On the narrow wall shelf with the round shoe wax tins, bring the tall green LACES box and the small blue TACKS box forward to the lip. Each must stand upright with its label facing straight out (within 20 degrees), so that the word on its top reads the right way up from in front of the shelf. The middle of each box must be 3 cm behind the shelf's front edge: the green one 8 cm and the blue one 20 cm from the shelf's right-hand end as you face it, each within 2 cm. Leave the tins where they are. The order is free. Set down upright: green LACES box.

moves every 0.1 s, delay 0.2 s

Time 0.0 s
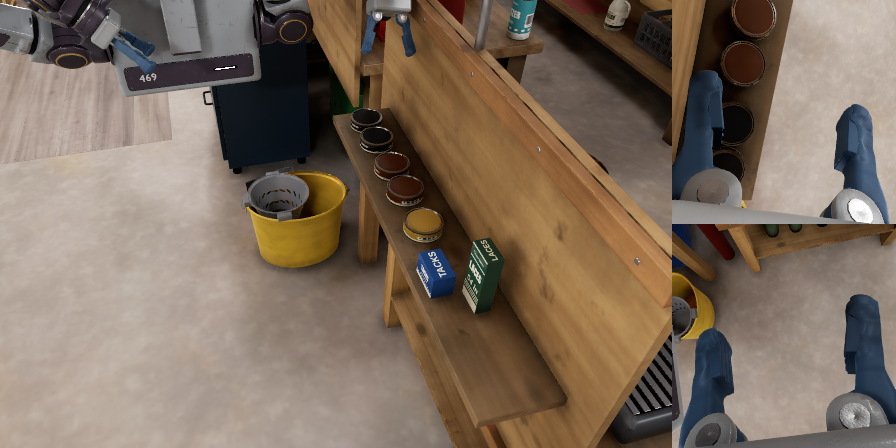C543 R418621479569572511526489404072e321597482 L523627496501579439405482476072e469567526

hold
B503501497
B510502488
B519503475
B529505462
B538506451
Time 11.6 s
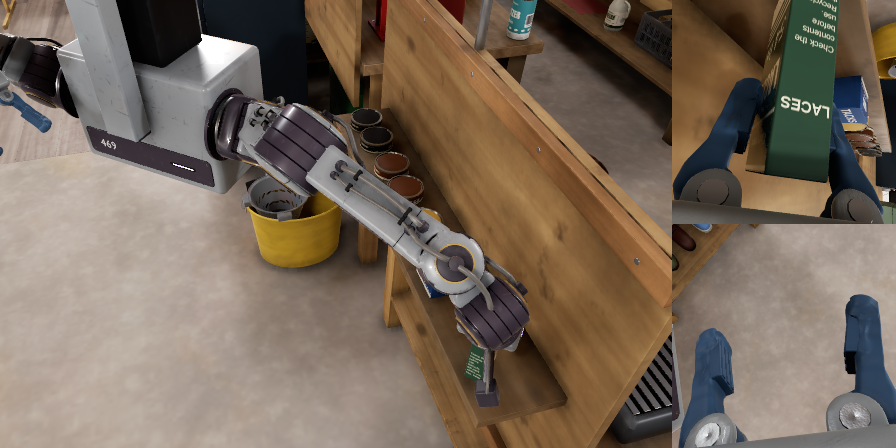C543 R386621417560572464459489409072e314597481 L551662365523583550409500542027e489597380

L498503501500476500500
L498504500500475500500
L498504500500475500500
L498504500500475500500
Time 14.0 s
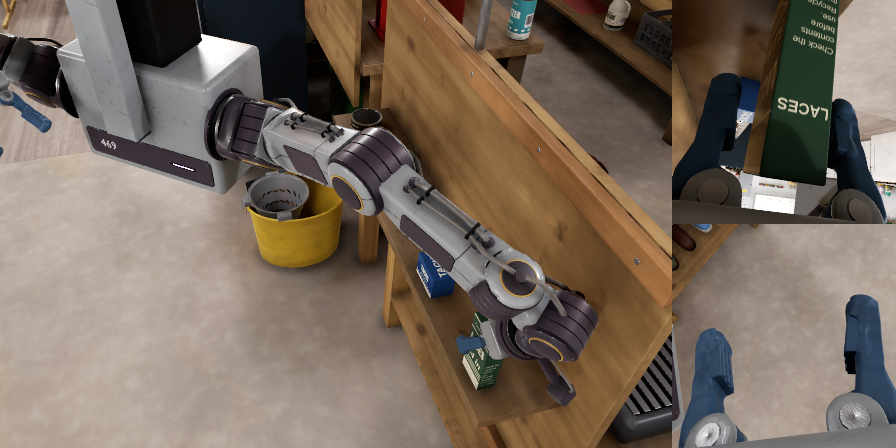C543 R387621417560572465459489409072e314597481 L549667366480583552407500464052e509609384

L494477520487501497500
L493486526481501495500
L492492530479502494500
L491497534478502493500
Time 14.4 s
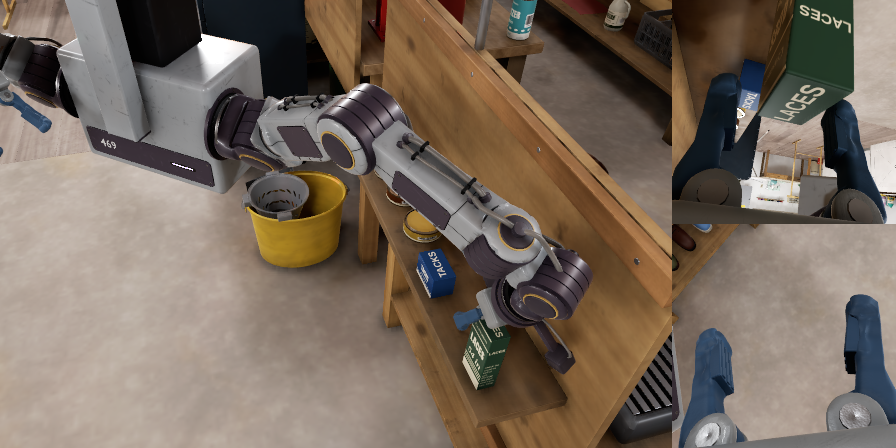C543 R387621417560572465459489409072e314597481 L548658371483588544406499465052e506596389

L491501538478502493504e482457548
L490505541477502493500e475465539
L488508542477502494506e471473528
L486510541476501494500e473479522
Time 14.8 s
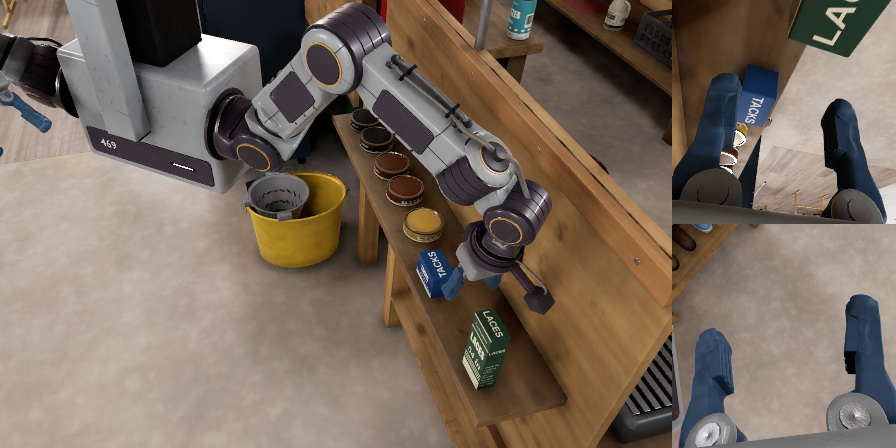C543 R387621417560572465459489409072e314597481 L545658382491598520405498468052e501579404

L486512541476501494503e480485518
L488514541477501493500e488491514
L489515539477502493500e498496509
L492515535477502492500e510502505
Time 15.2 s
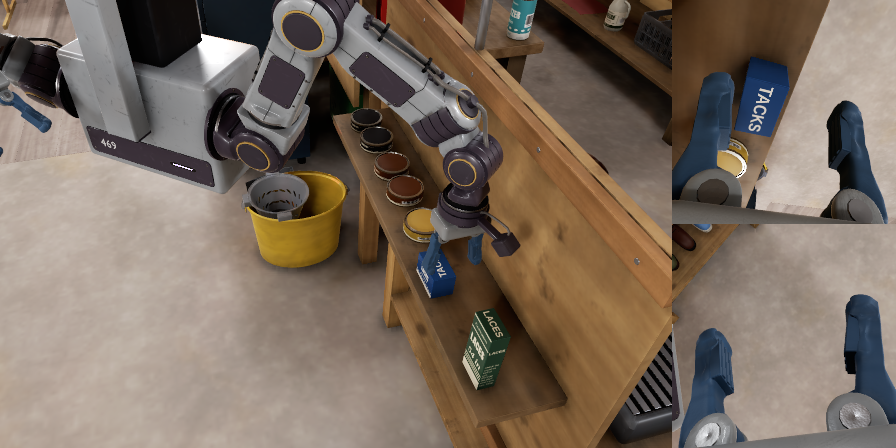C543 R387621417560572465459489409072e314597481 L541662396499600493404497471060e492571413

L494515530478502492500e523508500
L498513523478501492500e534516496
L500511517479501492500e542523493
L502506510485501494500e533521494
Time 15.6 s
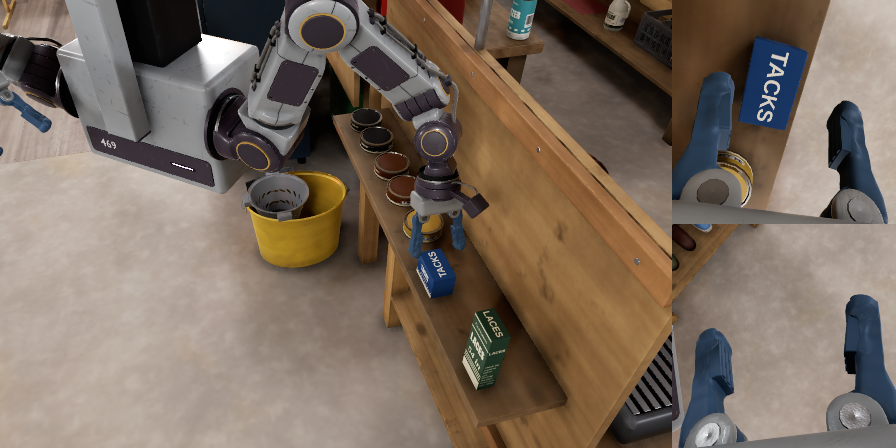C543 R386621417560572465459489409072e314597481 L538667408507594467403498474060e494571415

Le520513496
L501501501
hold
hold
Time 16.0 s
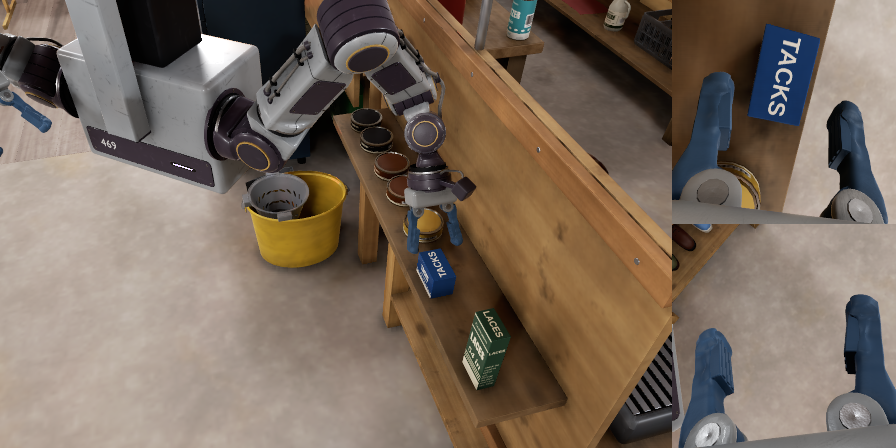C543 R386621417560572465459489409072e314597481 L539669411512587452403500475060e505577413

hold
L501510494e507509492
L502520488500499500500e514518484
L503529483e520528477
L503531482500499500494e520532474
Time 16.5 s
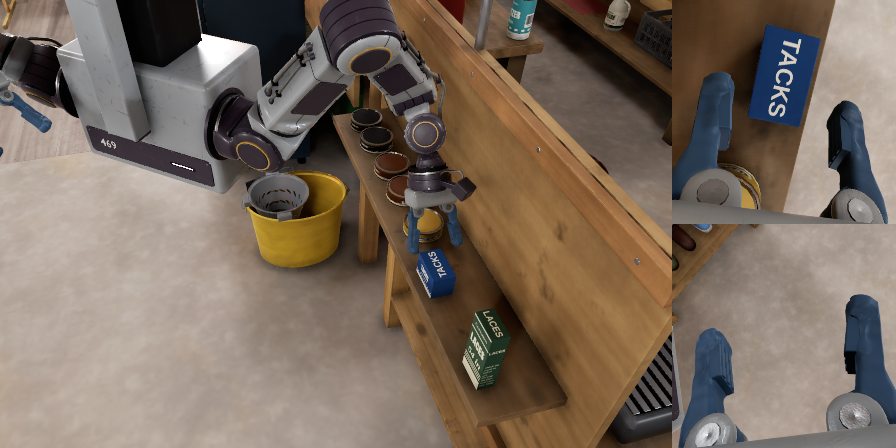C543 R387621417560572465459489409072e314597481 L539669411512587452403500475060e506578413

L503528484e517531476
L502522488e512526481
L501514493e507517488
hold
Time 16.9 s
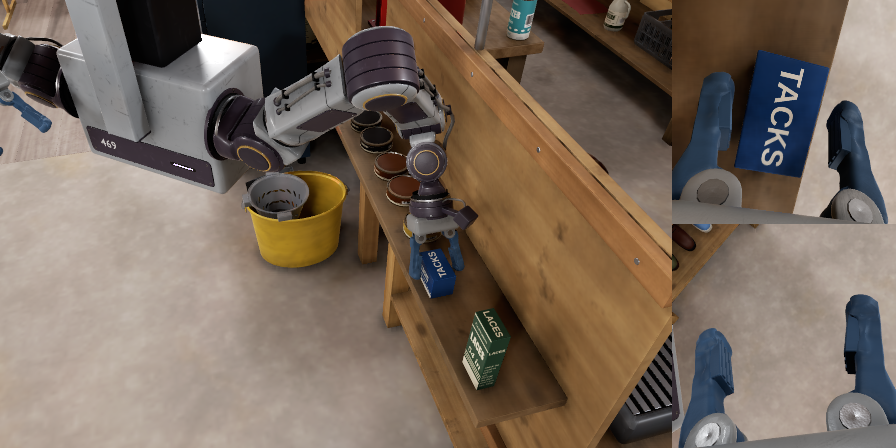C543 R387621417560572464459489409072e314597481 L540679405512587452403500475058e512587404

hold
L500500500499500500477
hold
L500500500500500500500
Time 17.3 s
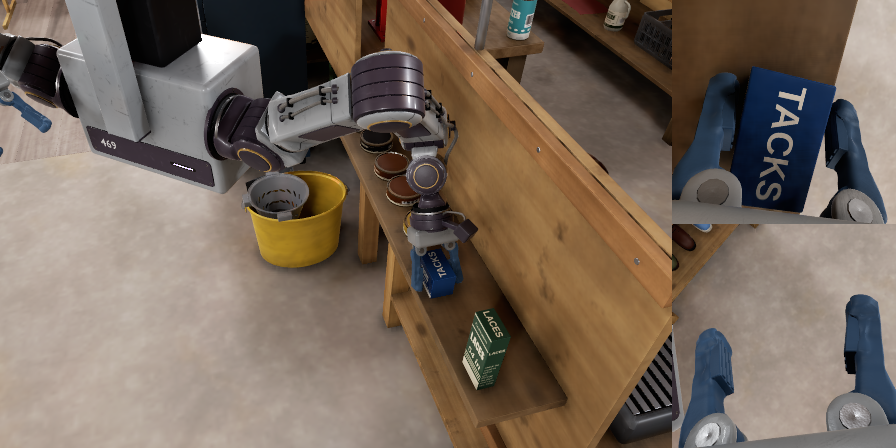C543 R387621417560572465459489409072e314597481 L540683403513587452403500475054e514591401

hold
hold
hold
L500500500
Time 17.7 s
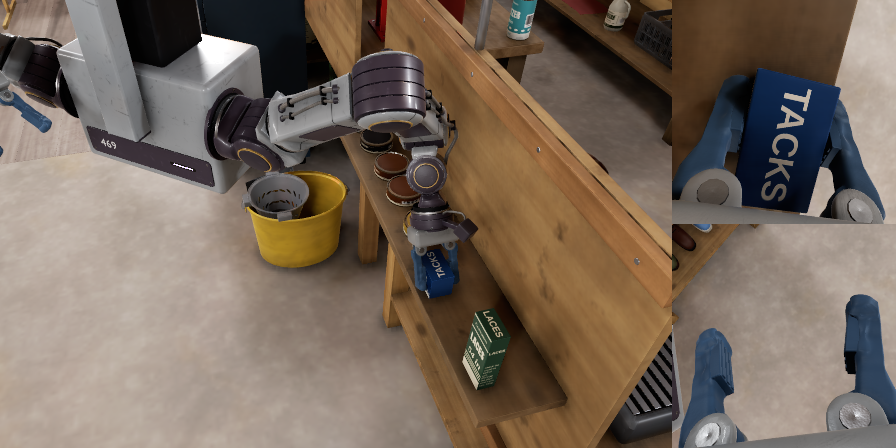C543 R387621417560572465459489409072e314597481 L540683403513586451403500474040e514591401

L500498500
L500495500
L500491500
L500489500
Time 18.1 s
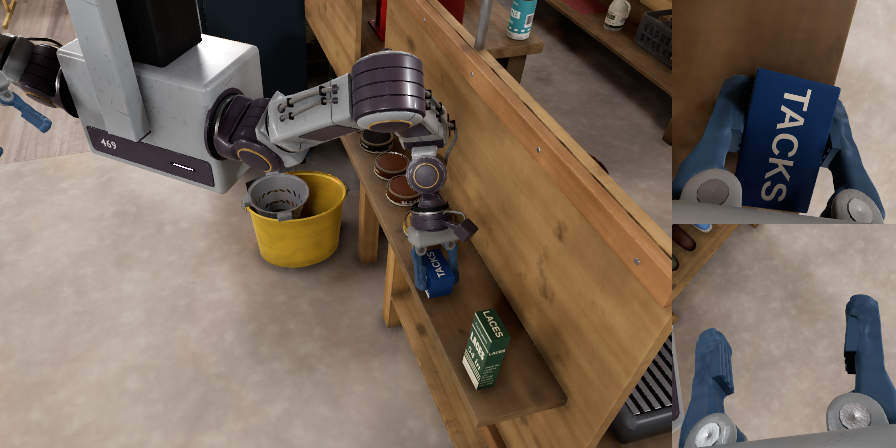C543 R386621417560572465459489409072e314597481 L540682403513587452403500475039e514591401

hold
L500495500
hold
hold
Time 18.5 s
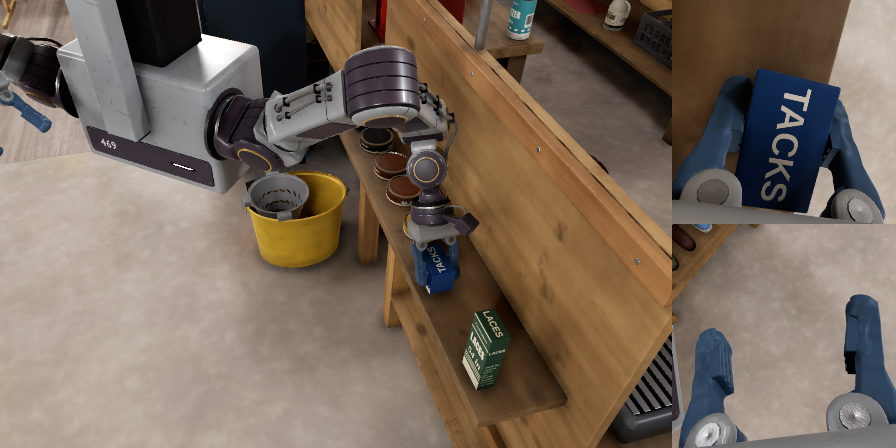C543 R386621417560572465459489409072e314597481 L540679403513587452403500474039e512590401

hold
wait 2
L501494499507500502500
L501489497514500504500
L501486493519500505500
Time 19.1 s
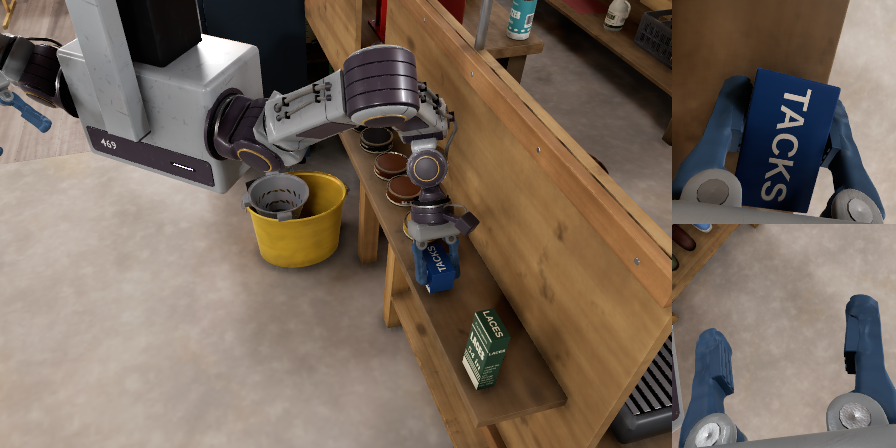C543 R387621417560572465459489409072e314597481 L540679403513587452403500474039e512589401

L501487489521500506500
L501490486522500506500
L501492485522500506500
L501495484522500505500
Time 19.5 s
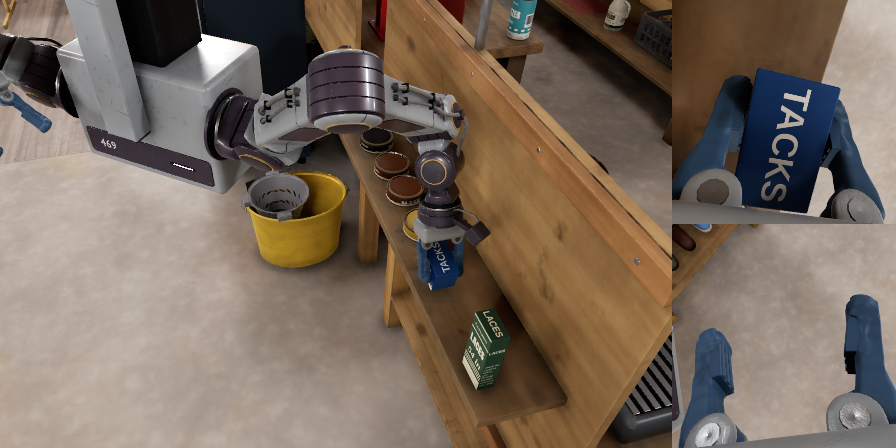C543 R387621417560572464459489409072e314597481 L540675401507595471403499475039e501587394

L501496486521504504500
L501498490515522502500
L501498495508543500500e495512488
L501499499503558500500e498512490
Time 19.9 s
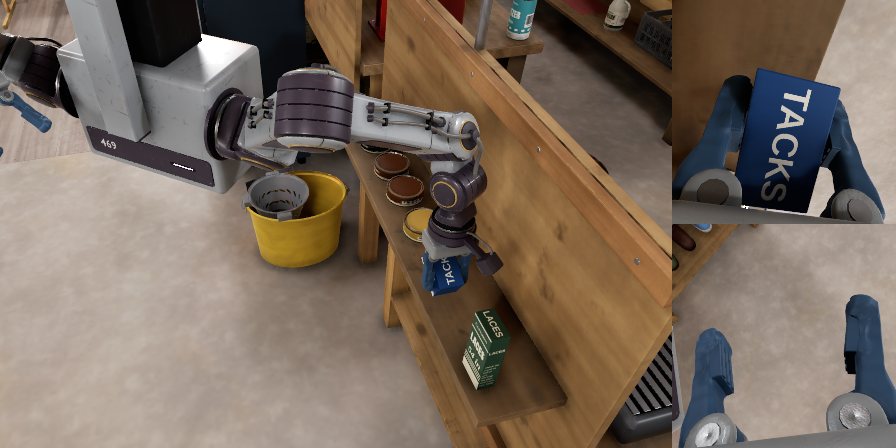C543 R387621417560572464459489409072e314597481 L541673396501600496403500477039e492589387

L500500500500564500500
L500500500500566500500
L500500500500567500500
L500500500500567500500
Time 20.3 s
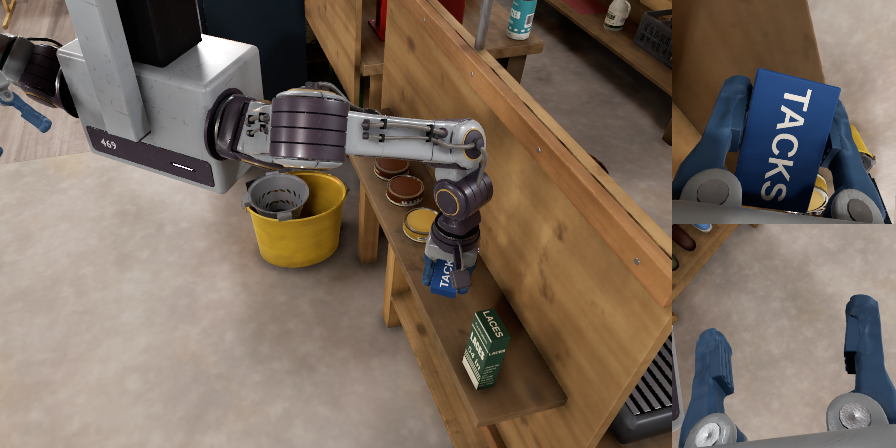C543 R386621417560572465459489409072e314597481 L541673395500600500409500541039e491593383

L500500500500567500500e501505497
L500500500500567500500
L500499500500567500500e500500500
L500499500500567500500e500498501
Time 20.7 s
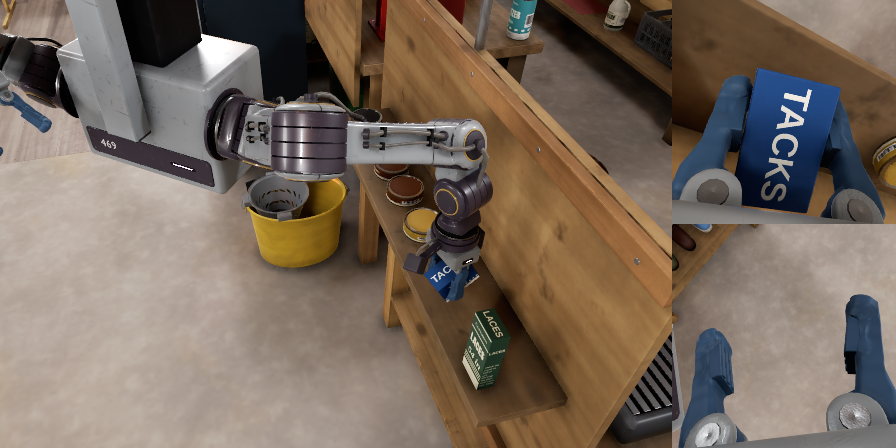C543 R387621417560572465459489409072e314597481 L541673395500600500464500593039e491595381

L500499500500567500500
L500500500500567500500e500500500
L500500500500567500500e500500500
L500500500500567500500
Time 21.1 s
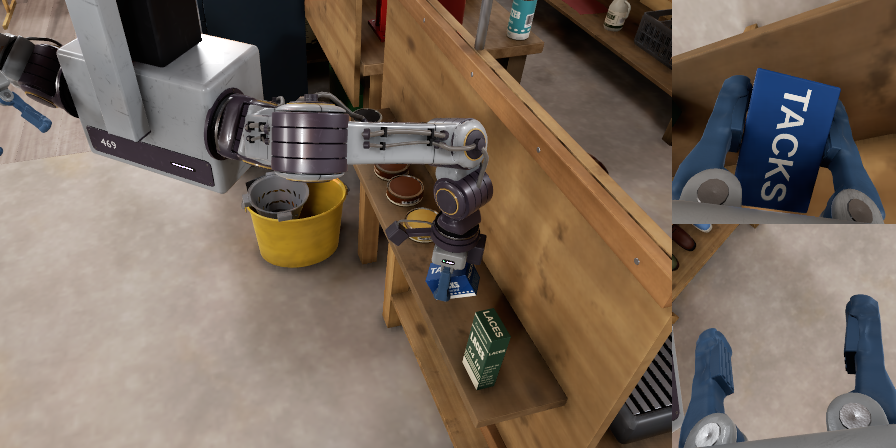C543 R387621417560572465459489409072e314597481 L541673395500600500540500592039e491595381

L500500500501564500500e499498501
L500503502507546502500
L500507503514525505500
L499510504519509506500
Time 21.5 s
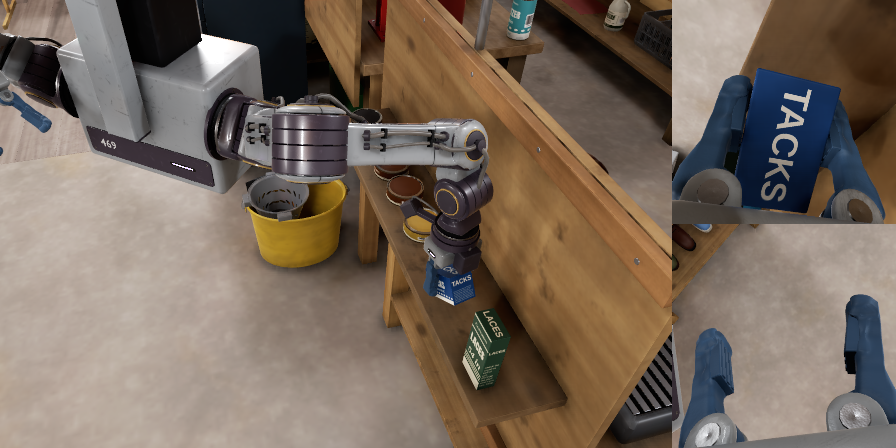C543 R386621417560572465459489409072e314597481 L541673395499600500592500539039e491596381

L499510504521502506500
L499510504521500505500
L499510504521500505500
L499510504521500505500
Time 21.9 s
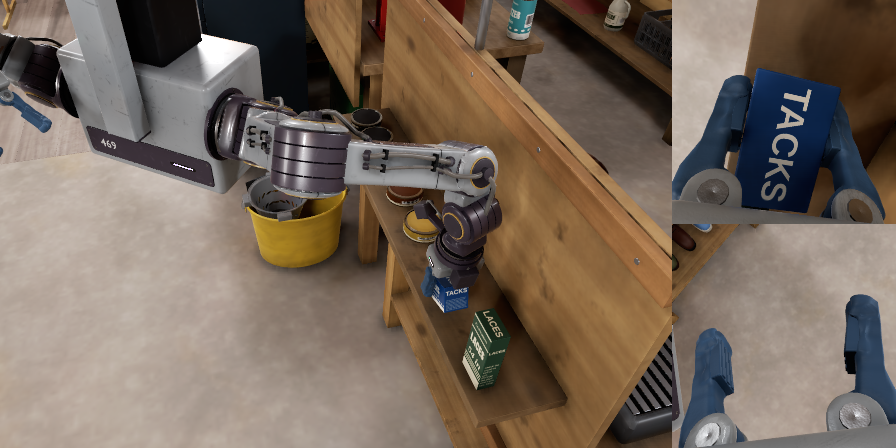C543 R387621417560572465459489409072e314597481 L541676397494597522597500526039e491599379

L499510504520500505500
L499509503515500504500
L500509501
L500508500
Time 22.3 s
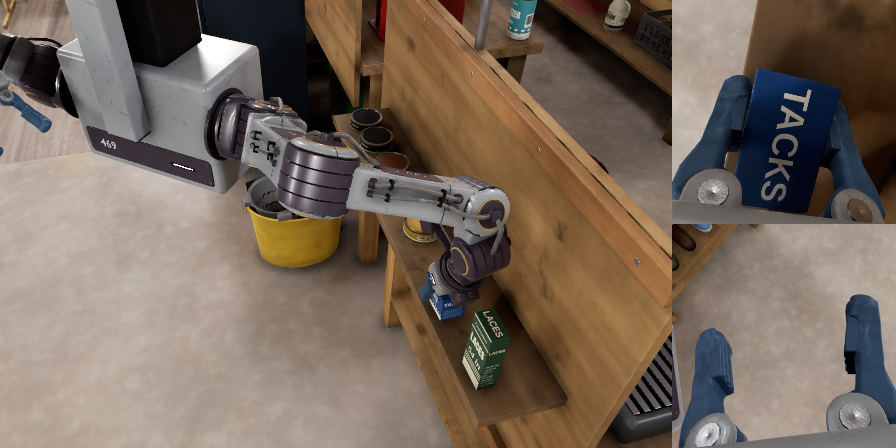C543 R386621417560572465459489409072e314597481 L540680398488589545597500526039e493605377

L500506500
hold
hold
L500501500
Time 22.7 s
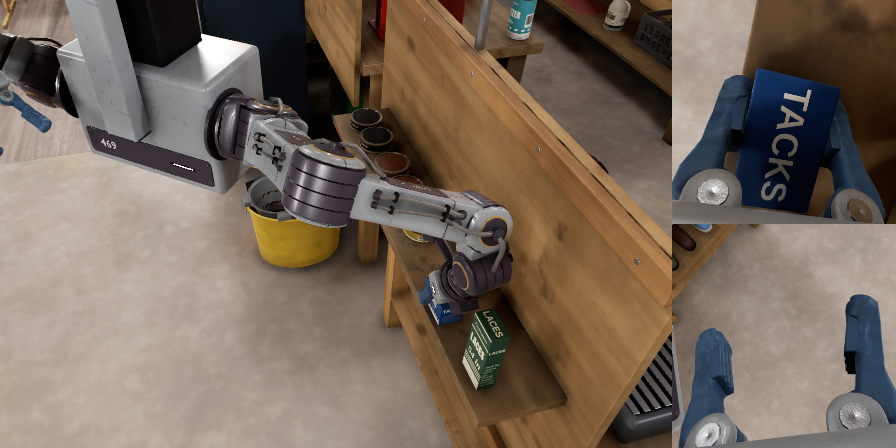C543 R387621417560572465459489409072e314597481 L540682398487586549597500526039e495608377

hold
hold
L500501500500500500521
hold
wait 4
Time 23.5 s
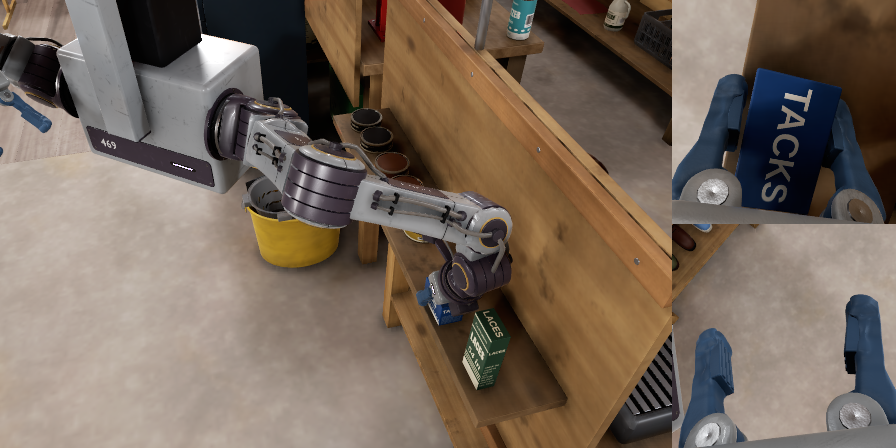C543 R386621417560572465459489409072e314597481 L540683398487586549597500526049e495608377

hold
hold
L500493500498501499500
L500479499495501498500
L500465498490501496500
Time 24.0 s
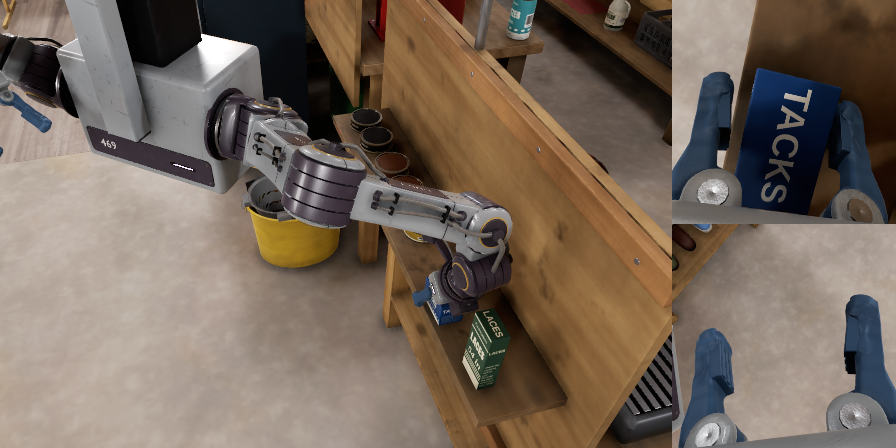C543 R387621417560572465459489409072e314597481 L540683398487587549597500526060e495608377

L500456497485501494500
L499455496482502492506
L498458495480502491500
L496462493479502490511
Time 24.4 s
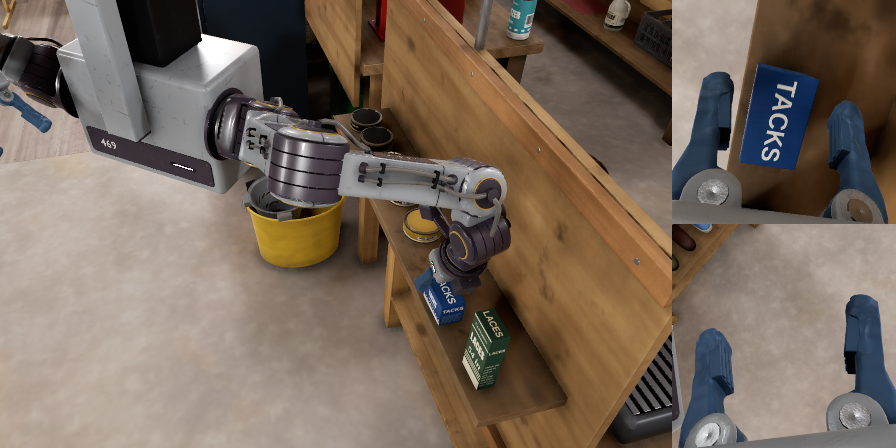C543 R387621417560572465459489409072e314597481 L540671397493592538597498524060e490601378

L495465492479502491500
L493466491479502491508
L491466489479503491500
L488466487479503491500e471472523
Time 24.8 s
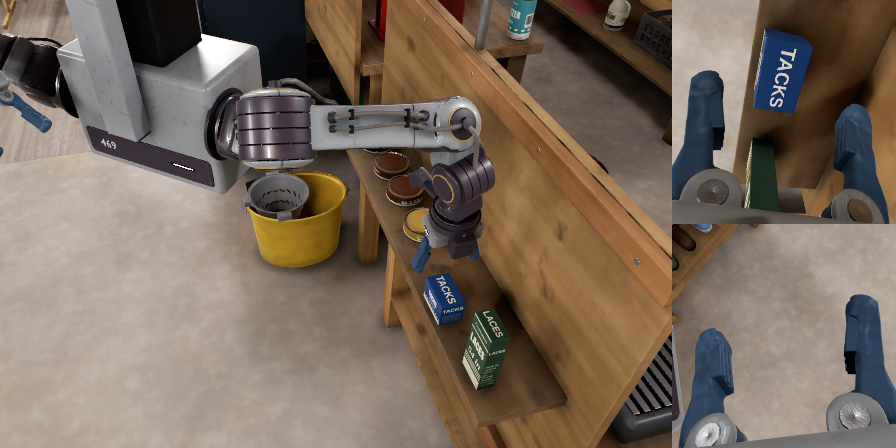C543 R387621417560572465459489409072e314597481 L539658395504599514597493523072e482591381

L487465486479502491500e469472526
L488471488483502493500e474478523
L493482493490501495500
hold
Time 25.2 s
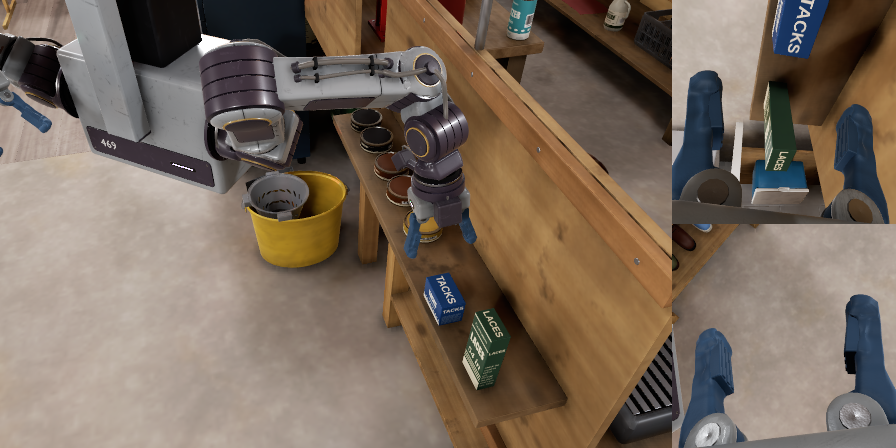C543 R387621417560572465459489409072e314597481 L535647391515598489597487522072e472582388

hold
hold
hold
hold
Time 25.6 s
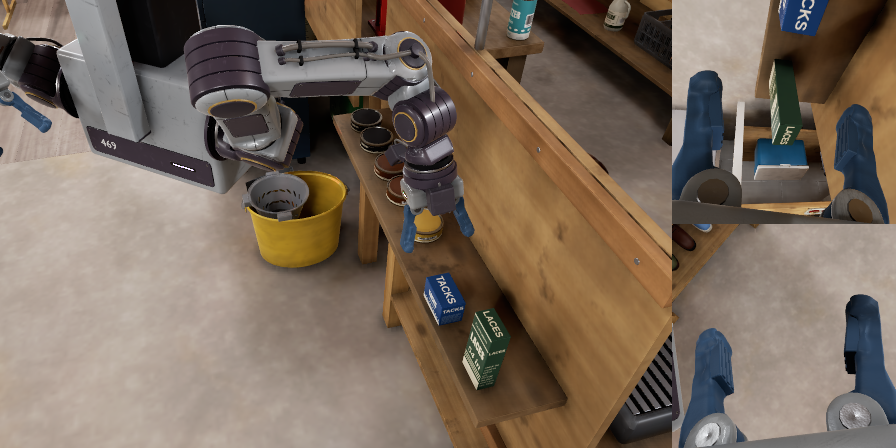C543 R387621417560572465459489409072e314597481 L534644390518597483596486522072e468579392

hold
hold
hold
hold
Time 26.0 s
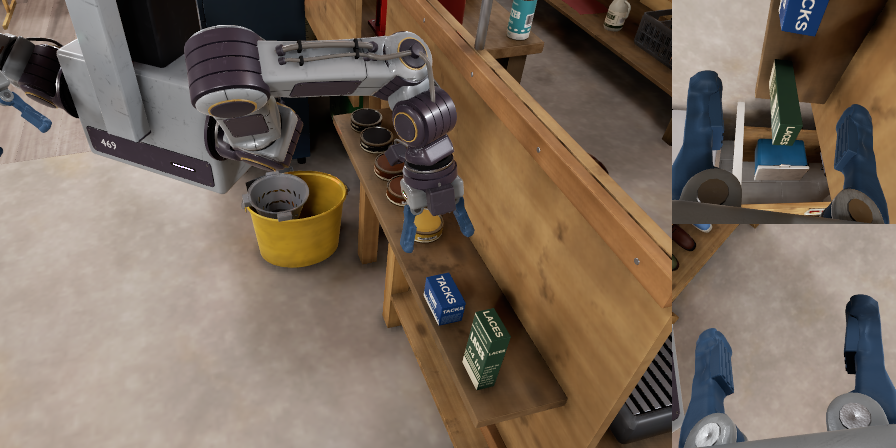C543 R387621417560572465459489409072e314597481 L534644390518597483596486522072e468579392

hold
hold
hold
hold
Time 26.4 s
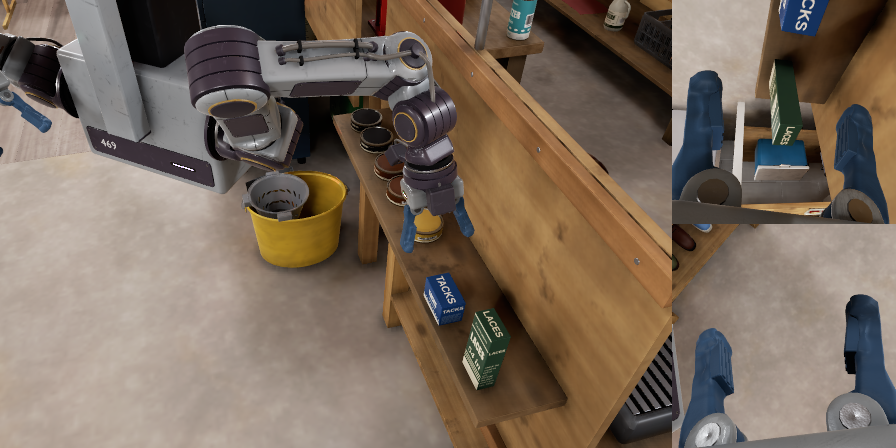C543 R387621417560572465459489409072e314597481 L534644390518597483596486522072e468579392

done
